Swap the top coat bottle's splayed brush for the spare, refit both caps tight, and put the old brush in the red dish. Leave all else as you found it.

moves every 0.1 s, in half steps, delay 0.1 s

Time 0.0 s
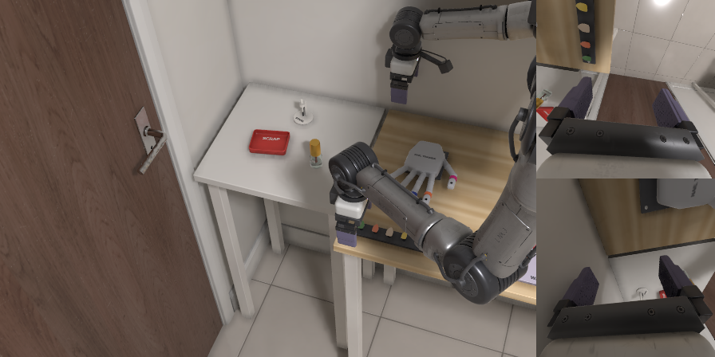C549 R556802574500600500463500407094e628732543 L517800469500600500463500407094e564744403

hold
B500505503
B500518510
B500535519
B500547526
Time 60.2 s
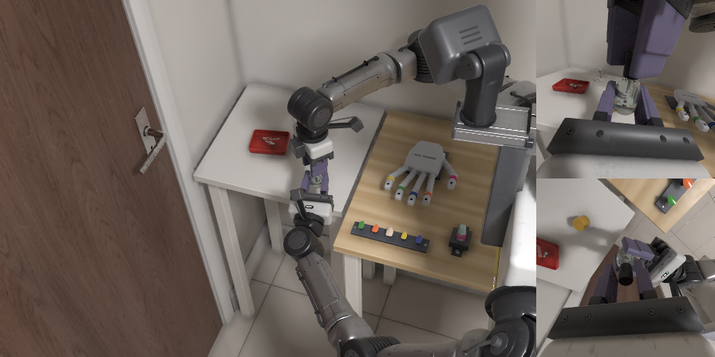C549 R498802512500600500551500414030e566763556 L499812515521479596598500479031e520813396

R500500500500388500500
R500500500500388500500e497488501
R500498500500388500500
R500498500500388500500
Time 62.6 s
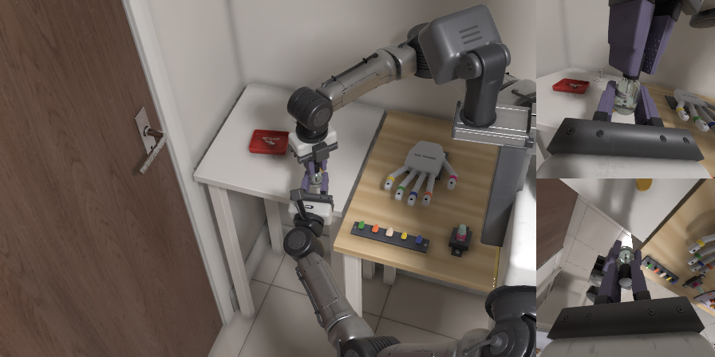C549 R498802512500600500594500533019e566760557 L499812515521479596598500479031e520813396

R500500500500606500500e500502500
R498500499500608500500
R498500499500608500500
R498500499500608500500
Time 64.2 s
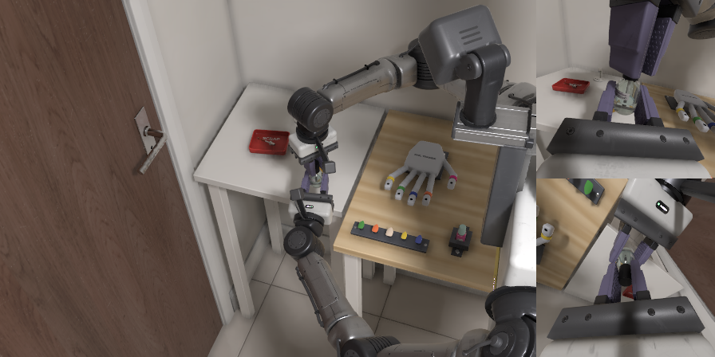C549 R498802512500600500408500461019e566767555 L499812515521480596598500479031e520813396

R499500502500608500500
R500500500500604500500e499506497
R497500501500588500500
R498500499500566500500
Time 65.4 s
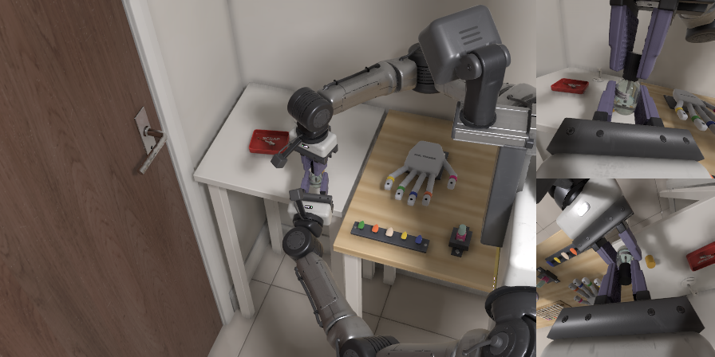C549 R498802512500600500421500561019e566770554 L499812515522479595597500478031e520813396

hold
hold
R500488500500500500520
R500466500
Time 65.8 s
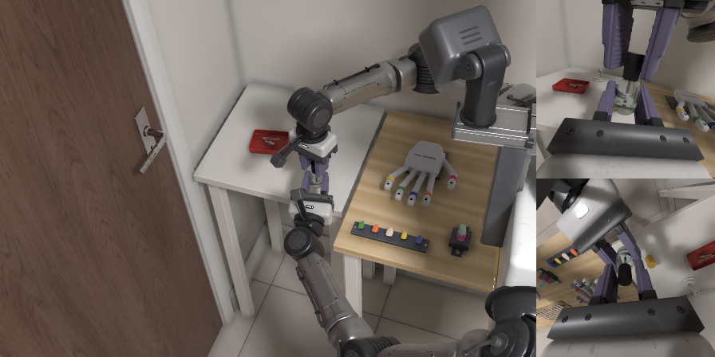C549 R498802512500600500421500562029e566770554 L499812515521479596598500479031e520813396

R501454513
R502458539
R504482566
R506514588
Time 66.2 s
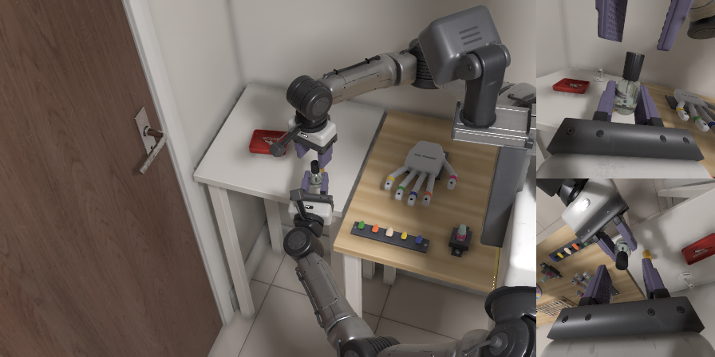C549 R498795515500600500421500562049e567767555 L499812515521479596598500479031e520813396

R508548589
R507572580
R506590560
R502602544e523522501
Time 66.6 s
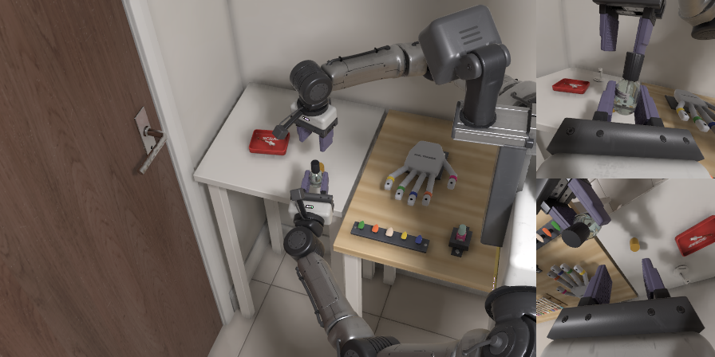C549 R499802533500600500421501562049e576767559 L499812515521479596598500479031e520813396

R502604527
R500600515
R500578506
R499542502
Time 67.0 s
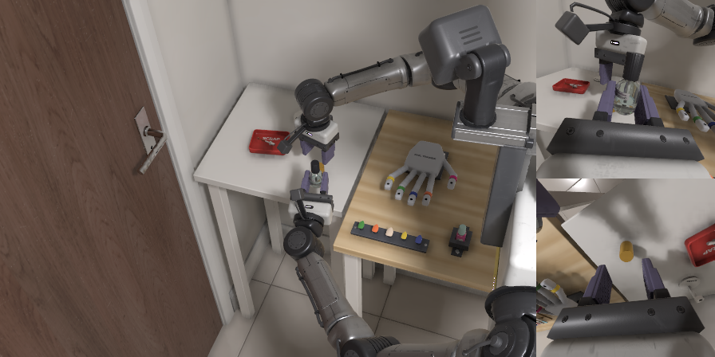C549 R500824540501600500421501562049e579773558 L499812515521479596598500479031e520813396

R499514502
hold
hold
hold
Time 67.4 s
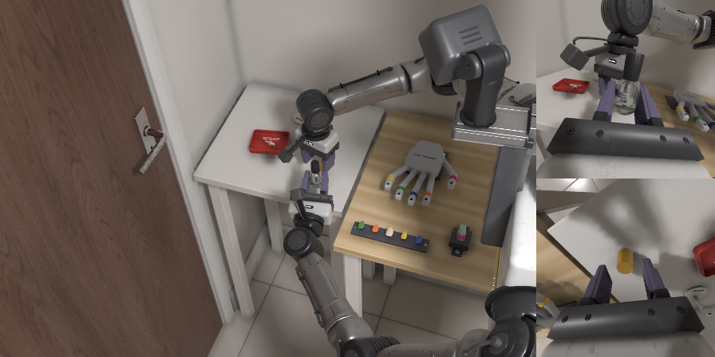C549 R500829540500600500421500562049e579775557 L499812515521479596598500479031e520813396

R500522500
R499544502500500500488
R500548500
R498534499
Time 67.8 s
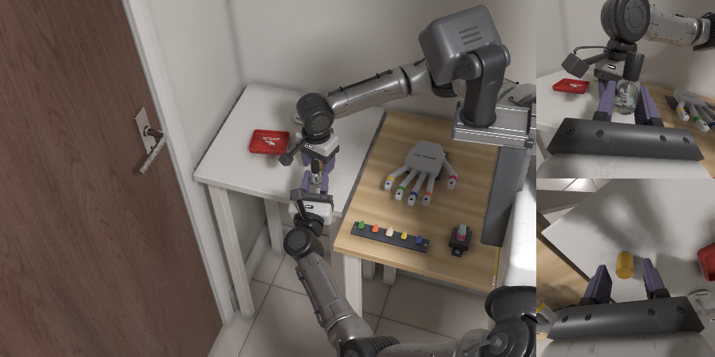C549 R500834540500600500421500562049e579777556 L499812515521479596598500479031e520813396

R500518500
hold
hold
R500500500500500500463
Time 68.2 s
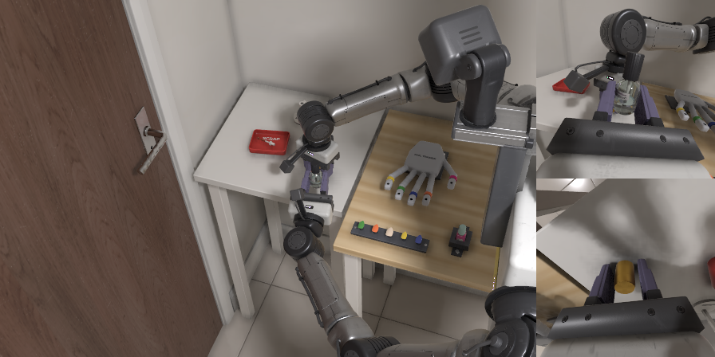C549 R500839540500600500421500562037e579779555 L499812515521479596598500479031e520813396

hold
hold
hold
hold
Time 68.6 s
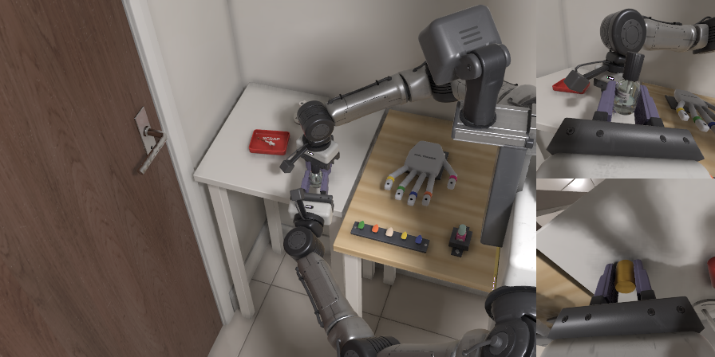C549 R500838540500600500421500562026e579779555 L499812515521479596598500479031e520813396

hold
R500492500
R500478500
R498444499502496501500
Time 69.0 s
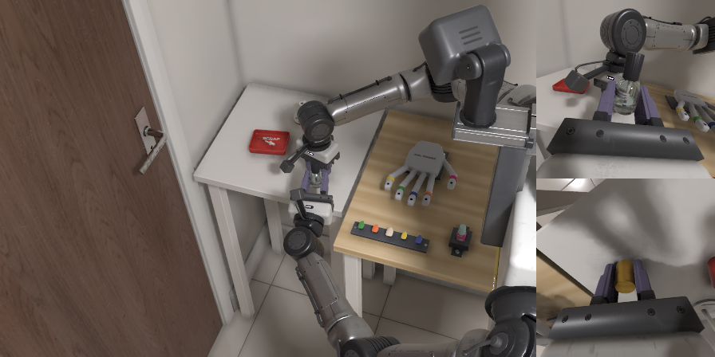C549 R500838540500600500421500562026e579778556 L499812515521479596598500479031e520813396

R498412495500492500500e500462515
R498394489500484500500
R498392482500474500500
R499400474500462500500
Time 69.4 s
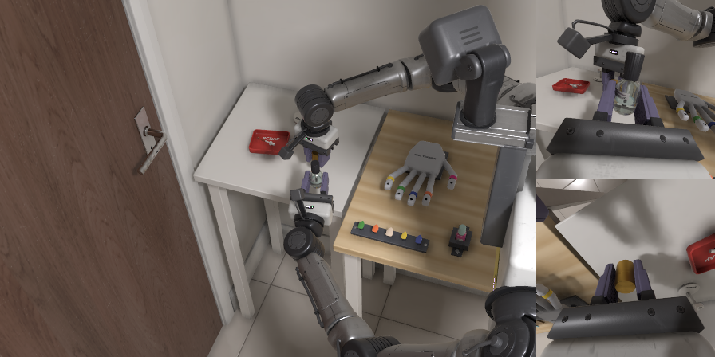C549 R499822539500600500418500557026e579772558 L499812515521479596598500479031e520813396

R499408465498452499500
R497420458498440499500
R496430451500432500500
R495442447500424500500
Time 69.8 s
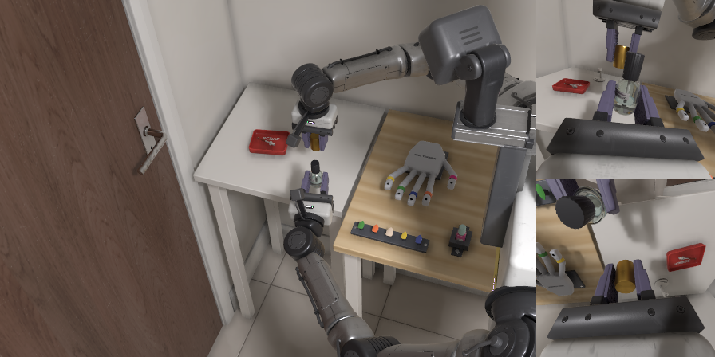C549 R499803532500600500403500526026e576766559 L499812515521479596598500479031e520813396

R497454443501420498500e468478494
R497468441501416498500e467482491
R497480441500416500500
R496496449500426500500
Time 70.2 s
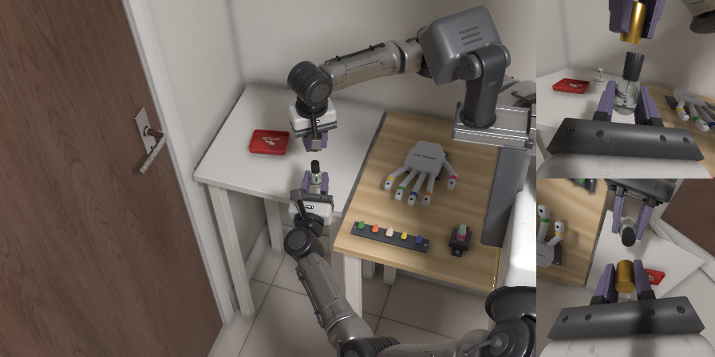C549 R498792520500600500405500469026e569762558 L499812515521479596598500479031e520813396

R496508460500444500500
R498514478498468499500
R499514491
R500510500
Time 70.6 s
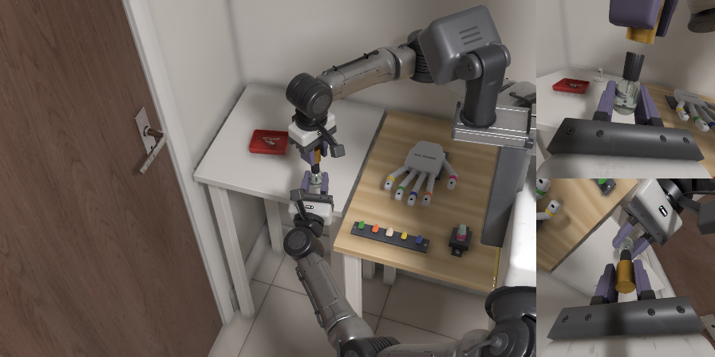C549 R498793512500600500425500433026e565763556 L499812515521479596598500479031e520813396

hold
R499502502
hold
hold
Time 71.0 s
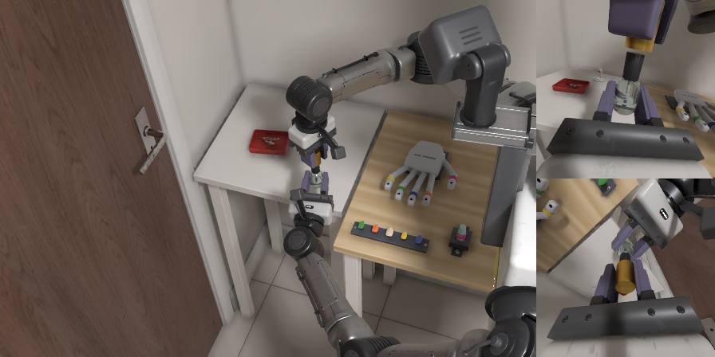C549 R498794512500600500426500433026e565763555 L499812515521479596598500479031e520813396

hold
R499502502
R499504504
R499506502
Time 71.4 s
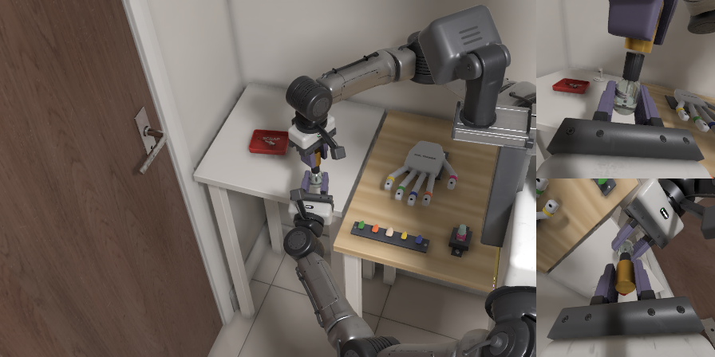C549 R498795512500600500426500433026e565764555 L499812515521479596598500479031e520813396

R500510500502500501500
R500518500
R500526500
R500536500
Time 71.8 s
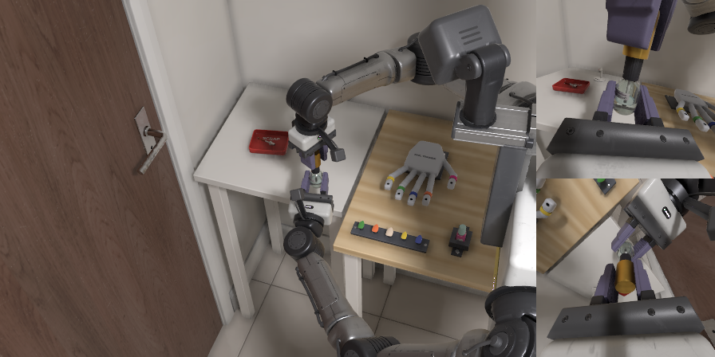C549 R498797512500600500426500433026e566764555 L499812515521480596598500479031e520813396

R500542500
R500540500
R500534500
R501534503
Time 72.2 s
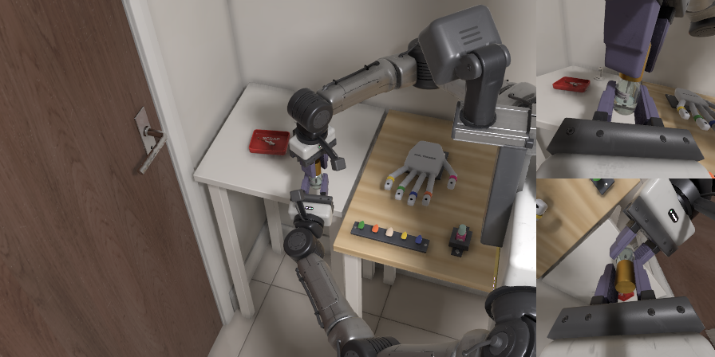C549 R497803512500600500426500433026e566767555 L498813515520480596598500479031e520813396

R501532503
R503530503
hold
hold
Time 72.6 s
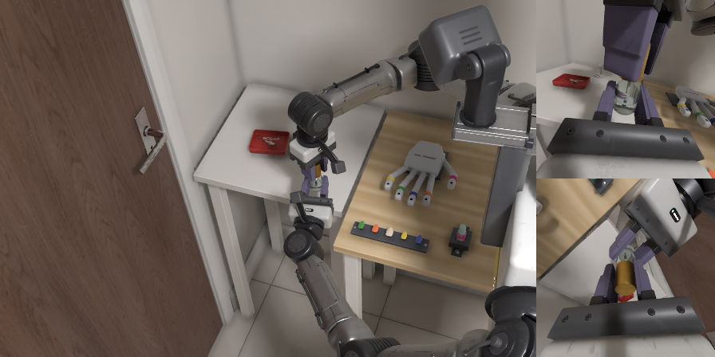C549 R497806512499600500426499433026e567768555 L498814515520482596598499479031e520813395

hold
R504504501
R504486501
R502484501
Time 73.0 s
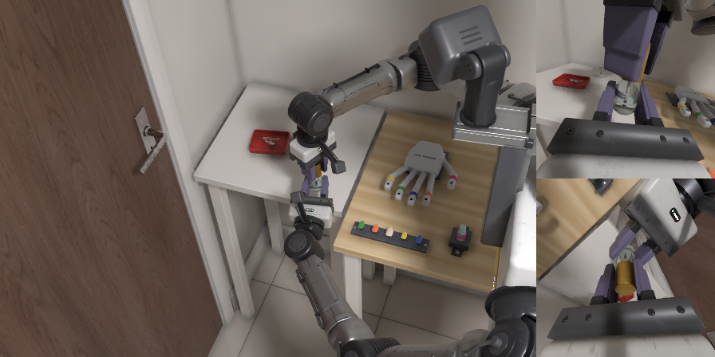C549 R497805512499600500426499433026e567768555 L499814515520481596598499479031e520813395

R500490500
hold
hold
hold
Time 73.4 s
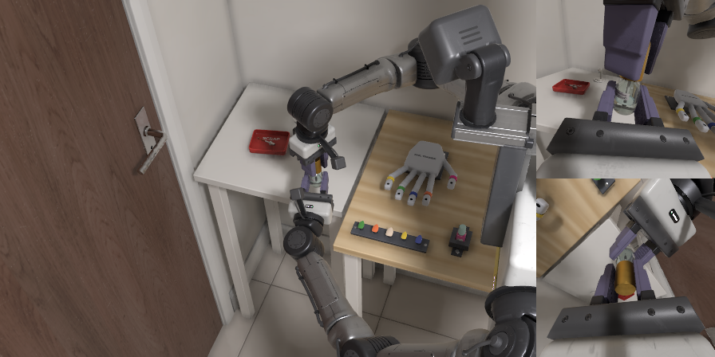C549 R498802512500600500426500433026e566767555 L499811515521479596598500479031e520813396

hold
R500486500
R500472500
R500462500
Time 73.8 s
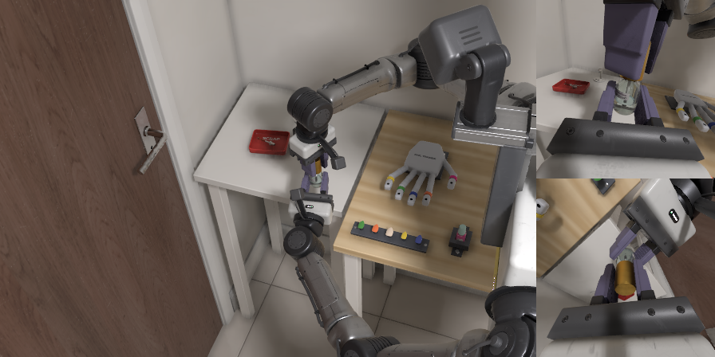C549 R498802512500600500426500433026e566767555 L499811515521479596598500479031e520813396

R500464500
R500476500
hold
hold
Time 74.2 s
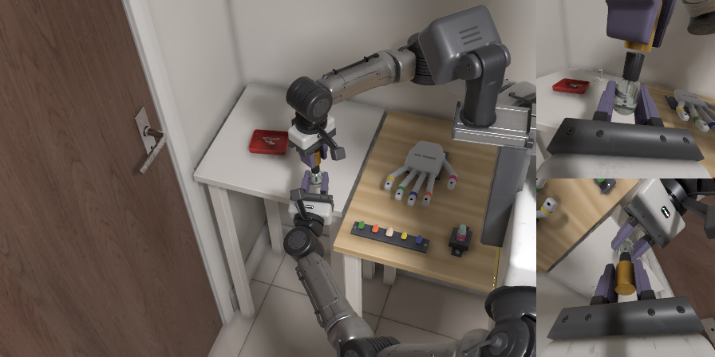C549 R498795512500600500426500433026e565764555 L499812515521479596598500479031e520813396

hold
hold
R500504500
R500510500
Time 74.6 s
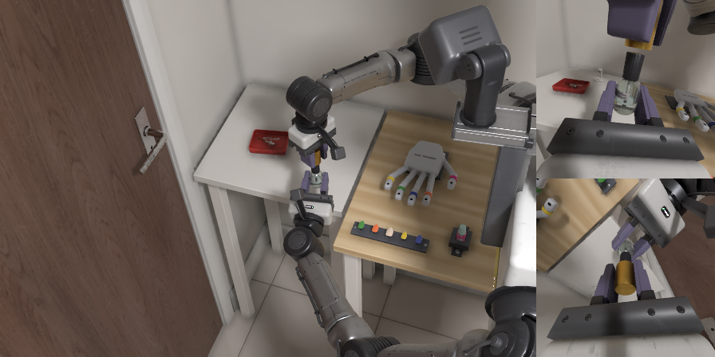C549 R498795512500600500426500433026e565764555 L499812515521479596598500479031e520813396

R500522500498500499500
R500530500
R500538500
R500542500
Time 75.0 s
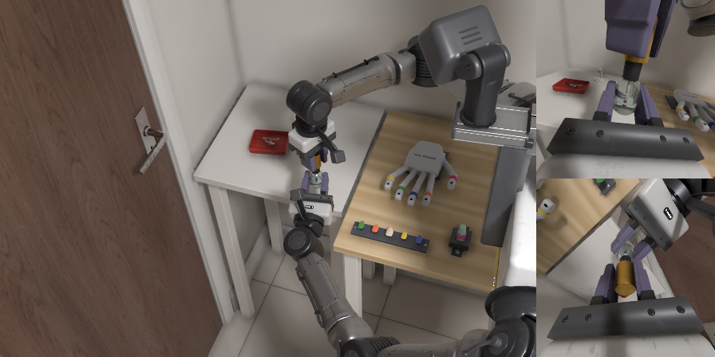C549 R498799512500600500426500433026e566766555 L499812515521479596598500479031e520813396

R500540500
R500534500e504506500
R502534501
R502532501
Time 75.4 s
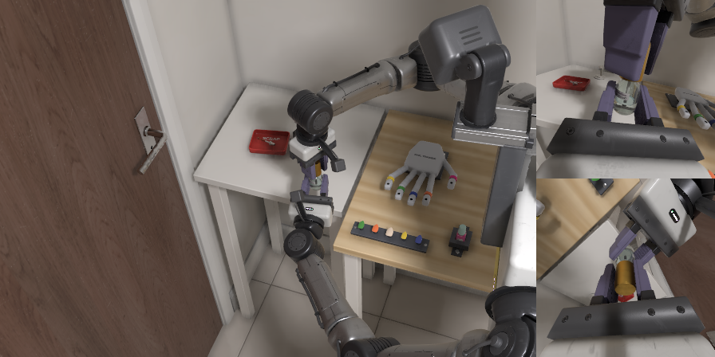C549 R497805512499600499426499433026e567768555 L498814515520481596598499479031e520813395

R504530501
hold
hold
hold
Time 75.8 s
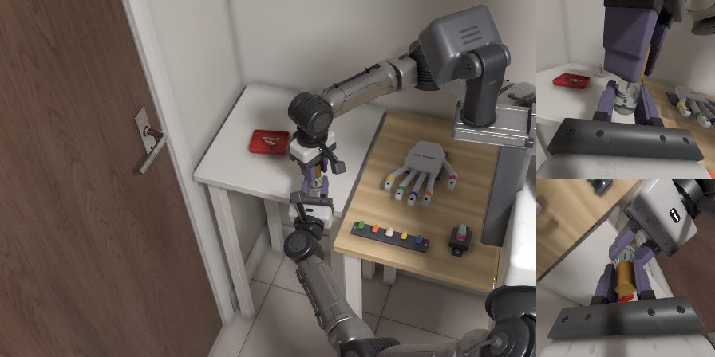C549 R497806512499600499426499433026e567768555 L498815515520482596598499479031e520813395

R504504501
R504488501
R502486501
R500492500
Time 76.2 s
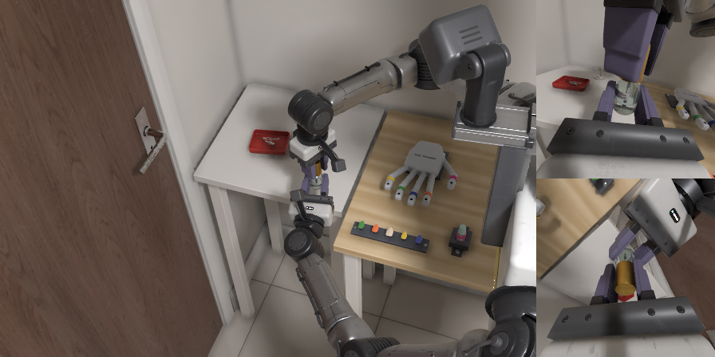C549 R497804512499600500426500433026e567767555 L499812515520480596598499479031e520813396

R501496498
hold
hold
hold
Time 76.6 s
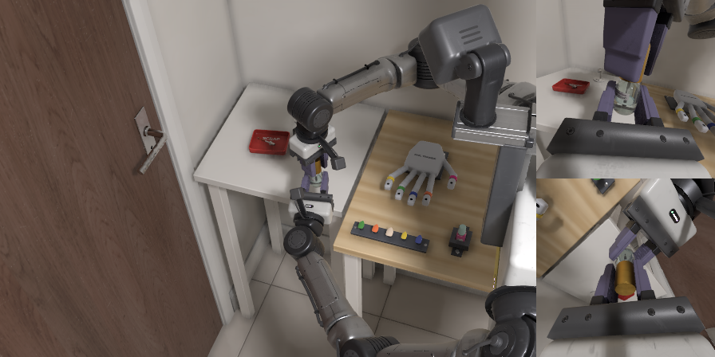C549 R497802512500600500426500433026e566767555 L499811515521480596598500479031e520813396

L500504500502500501513
hold
hold
R500498500
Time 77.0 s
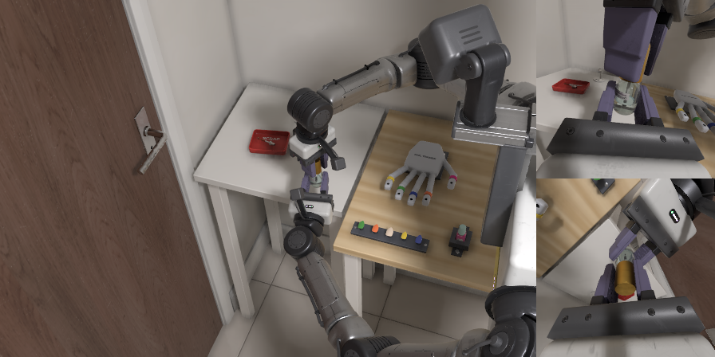C549 R498803512500600500426500433026e566767555 L499811515520479596598500479034e520813396

hold
hold
hold
hold
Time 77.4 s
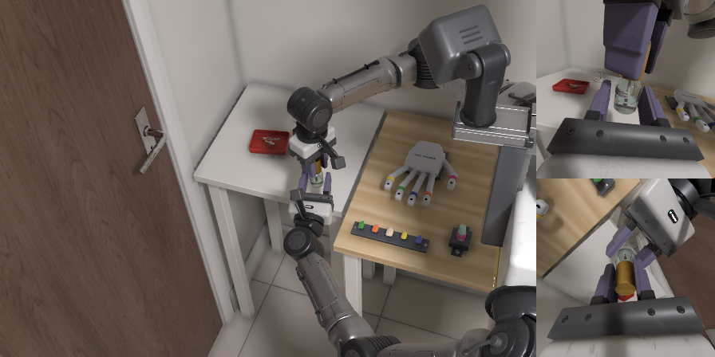C549 R498802512500600499426500433026e566767555 L499812515521479596598500479044e521813396

L496500483500500500512
R500496500 L493500467500500500516
R501494498 L488502448
R499490504 L488500444
